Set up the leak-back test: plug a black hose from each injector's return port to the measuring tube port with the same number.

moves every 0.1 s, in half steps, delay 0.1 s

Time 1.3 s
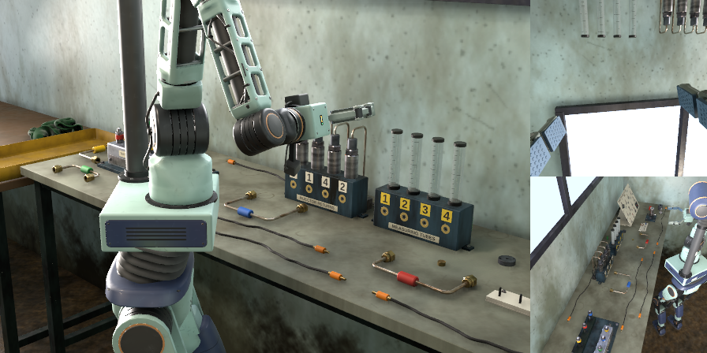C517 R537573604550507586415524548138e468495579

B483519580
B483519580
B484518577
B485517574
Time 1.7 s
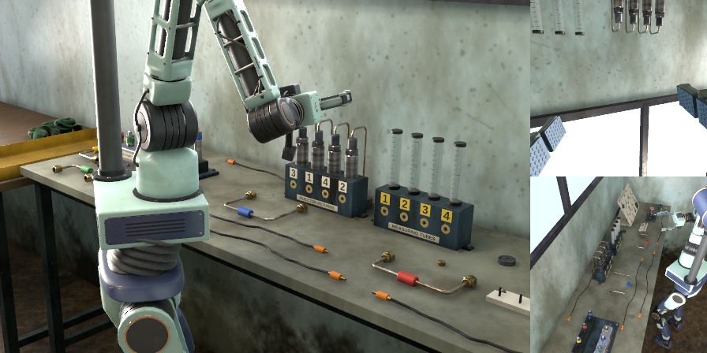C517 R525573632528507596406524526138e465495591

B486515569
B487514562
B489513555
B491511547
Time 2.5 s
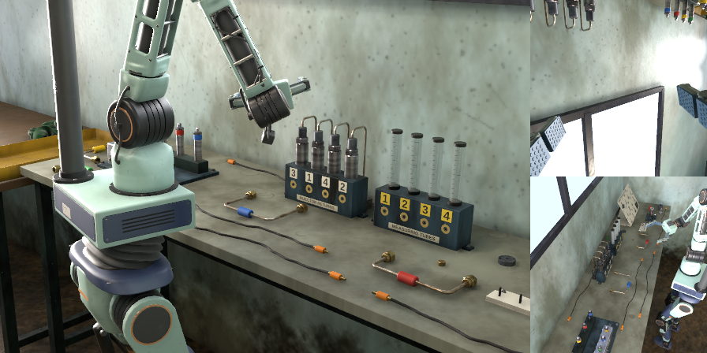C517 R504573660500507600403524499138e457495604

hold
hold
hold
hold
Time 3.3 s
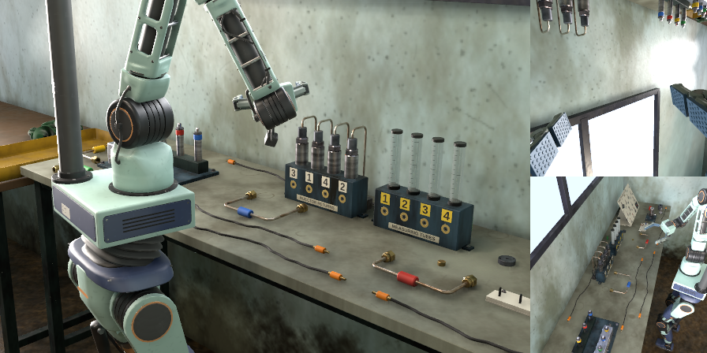C517 R506577660495512599403522493114e461496603

R513530502470486498460
R513530500465488494460
R513530500465488494460
R513530500465488494462
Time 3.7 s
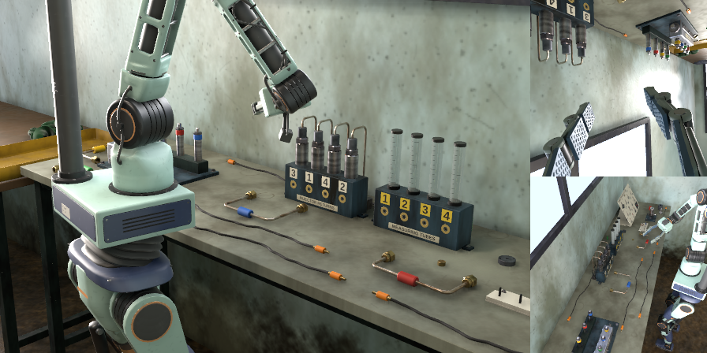C517 R509584660486535592405521478056e459495607

R513532500463490494500
R513532500463490494500
R515534499463490494500
R517536498463492494500
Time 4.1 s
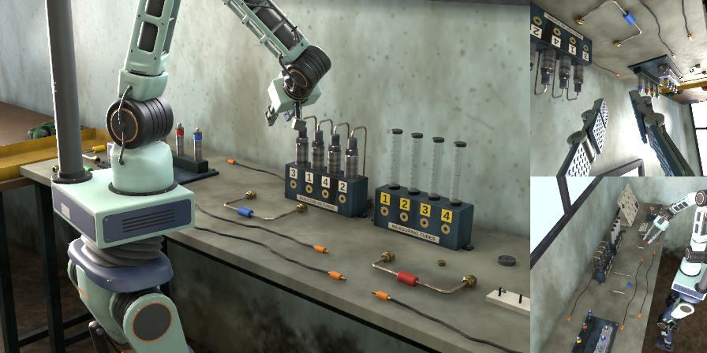C517 R512591660480560578408516464032e457494611

R515536499464492492500
R515538499463492490500
R517542498462494493500
R519542497464494492500
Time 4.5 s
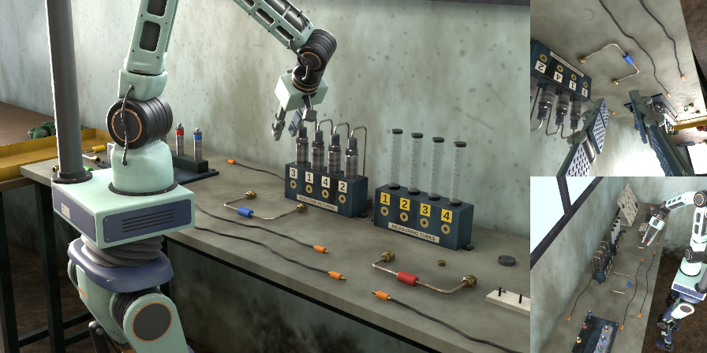C517 R515599659480579557411510455032e457494614

R519544497463494490500
R517544498464496487500
R517546498465496485500
R518548495465496485500
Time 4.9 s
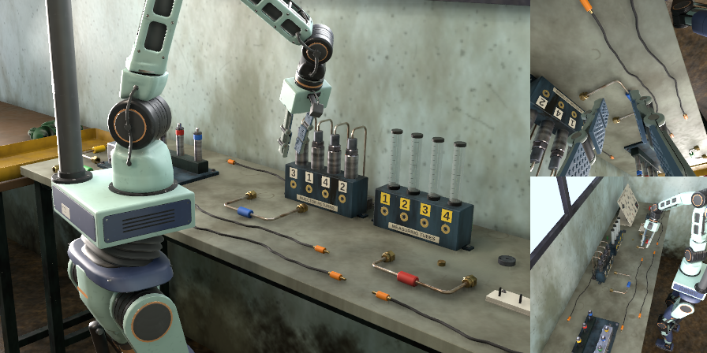C517 R519609659486593533414505450032e459494617

R520550494466496482500
R520552494467494481500
R520554494468494478500
R520554494468492478500
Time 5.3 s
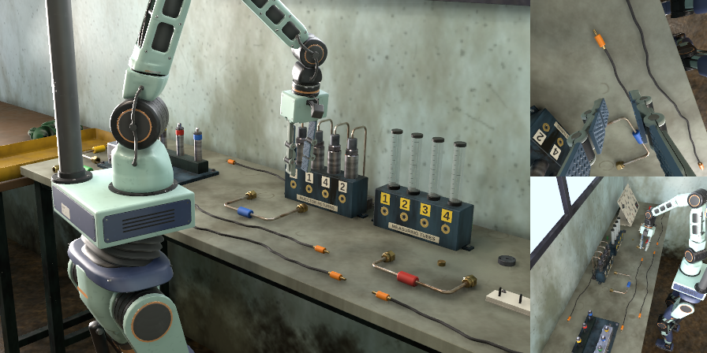C517 R524621658498600508417503445032e464495621

R520556494470490477500
R519560492472490476500
R518562491474488475500
R516562492475484477500
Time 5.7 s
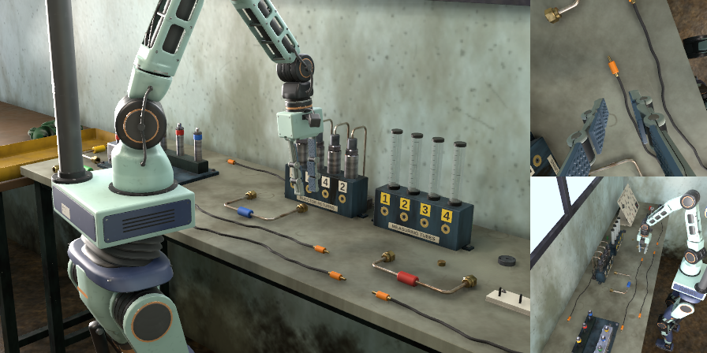C517 R528634656515598488422504437032e470499630

R516562492475482479500
R514558493477484483500e531530563
R509544491483488489500
R507530492488492495500
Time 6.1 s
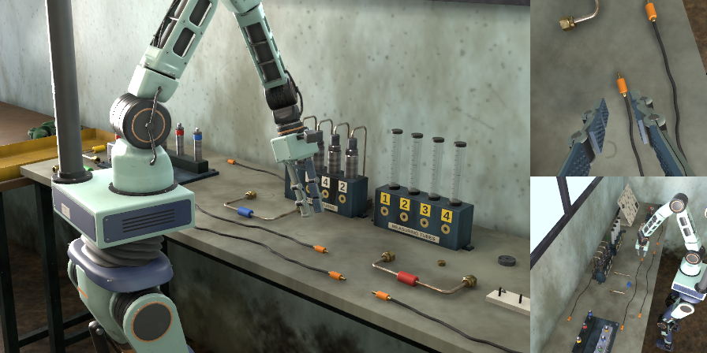C517 R531646655529593475431502428032e477505643

R504514495
R501504497
hold
R499500498
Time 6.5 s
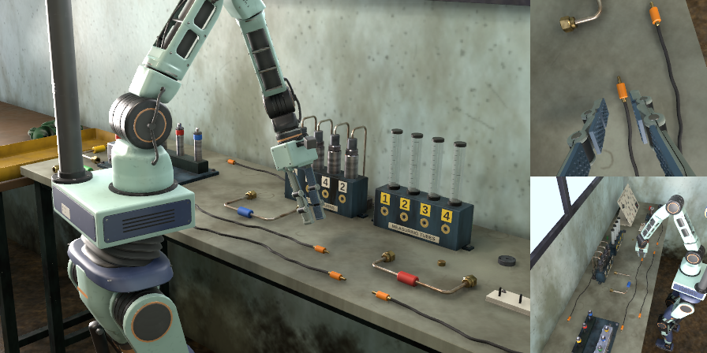C517 R531648654530592474432501427032e478506645

R500502500500500500492
R503512496
R504524491498500501500
R508540489498502501500
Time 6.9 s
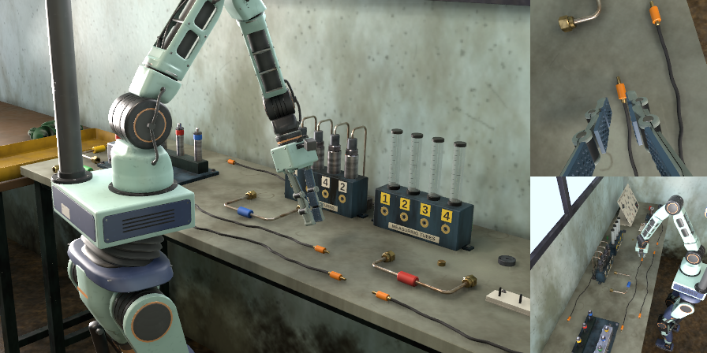C517 R532650653529592473432500427024e480508647

R508554489
R508558489
R507552492500500500500
R506538495
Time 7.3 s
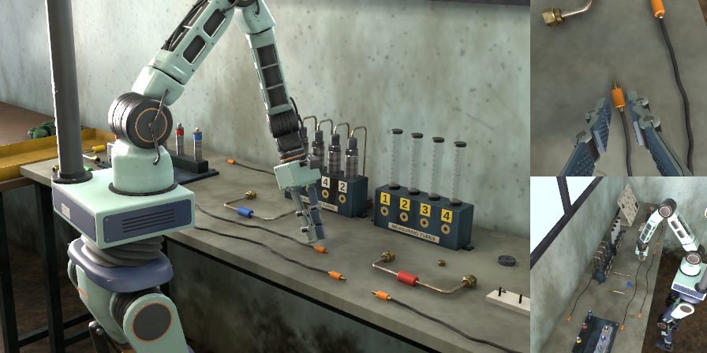C517 R533662651529592472431500428024e486515654

R504520498
R502508499
R500502500500500500500
hold
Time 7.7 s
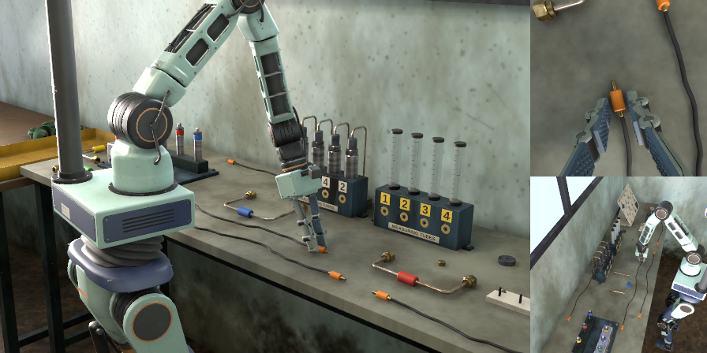C517 R534665651529592472431500428024e488517656

R500498500500500500476
hold
R500500500
hold
hold
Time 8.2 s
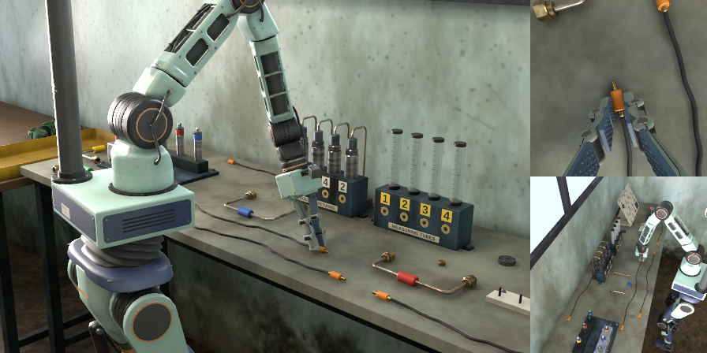C517 R534665651529592472431500428014e487517656

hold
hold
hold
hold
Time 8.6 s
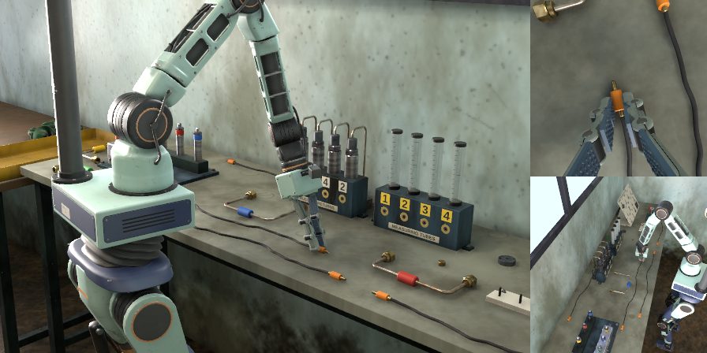C517 R534665651529592472431500428013e487517656

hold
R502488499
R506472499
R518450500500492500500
